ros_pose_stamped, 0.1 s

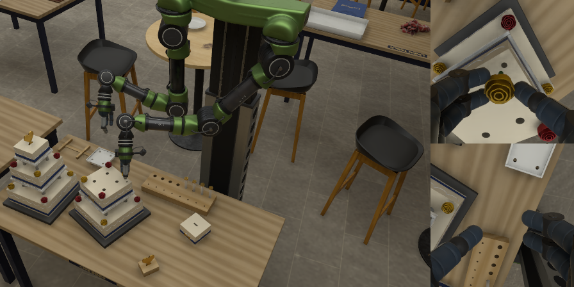R 267 -472 1034, 0 0 -100, -92 -38 0, 38, tips 0 -28 145, 12 27 147, -12 27 147. L 456 -249 1001, 4 -6 -100, 82 57 -1, 21, tips 0 19 145, 12 -20 146, -12 -18 146. Base. Camera 1471 528 2293, -70 -26 -66, -41 91 7
right_pose: {position: {x: 0.2668, y: -0.4719, z: 1.0335}, orientation: {x: 0.831, y: -0.557, z: -0.002, w: 0.001}}
right_gripper: {position: 0.0378}
right_thumb: {thumb_x: 0.0000, thumb_y: -0.0278, thumb_z: 0.1454}
right_index: {index_x: 0.0115, index_y: 0.0269, index_z: 0.1467}
right_middle: {middle_x: -0.0115, middle_y: 0.0273, middle_z: 0.1468}
left_pose: {position: {x: 0.4559, y: -0.2495, z: 1.0008}, orientation: {x: 0.463, y: 0.886, z: -0.020, w: 0.032}}
left_gripper: {position: 0.0210}
left_thumb: {thumb_x: 0.0000, thumb_y: 0.0190, thumb_z: 0.1447}
left_index: {index_x: 0.0115, index_y: -0.0199, index_z: 0.1460}
left_middle: {middle_x: -0.0115, middle_y: -0.0185, middle_z: 0.1463}
base: {forward: 0.0000, left: 0.0000, turn_left: 0.000}

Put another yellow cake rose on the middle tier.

right_pose: {position: {x: 0.2666, y: -0.4716, z: 1.0338}, orientation: {x: 0.831, y: -0.557, z: -0.001, w: 0.001}}
right_thumb: {thumb_x: 0.0000, thumb_y: -0.0279, thumb_z: 0.1454}
right_index: {index_x: 0.0115, index_y: 0.0267, index_z: 0.1467}
right_middle: {middle_x: -0.0115, middle_y: 0.0274, middle_z: 0.1467}
left_pose: {position: {x: 0.4576, y: -0.2445, z: 0.9948}, orientation: {x: 0.462, y: 0.886, z: -0.029, w: 0.022}}
left_gripper: {position: 0.0062}
left_thumb: {thumb_x: 0.0000, thumb_y: 0.0153, thumb_z: 0.1436}
left_index: {index_x: 0.0115, index_y: -0.0150, index_z: 0.1444}
left_middle: {middle_x: -0.0115, middle_y: -0.0167, middle_z: 0.1459}
